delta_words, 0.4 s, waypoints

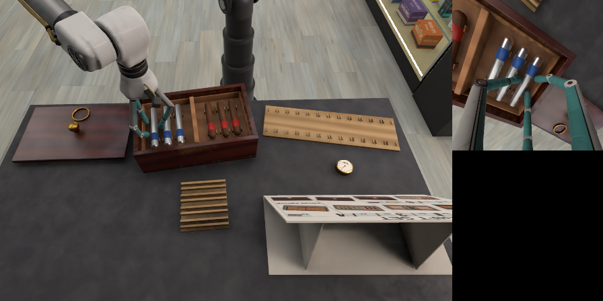R -220 604 458, -7 100 -1, -98 -7 -16, 35, tips 0 -24 199, 21 12 200, -21 12 200. Base. Camera 1541, -2 85 53, 100 2 0

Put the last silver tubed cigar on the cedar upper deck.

R right 1 up 9 away 1 open 1t500498500i500500500m501500500 B500500500
